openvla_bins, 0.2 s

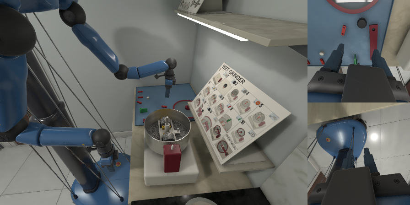R -212 326 722, 3 80 59, 8 59 -80, 26. L 100 -70 1038, -4 80 60, -12 59 -80, 68. Base. Camera 758, -4 -80 -59

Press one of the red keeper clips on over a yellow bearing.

128 128 128 128 128 128 69 113 119 168 126 71 91 184 128 128 128
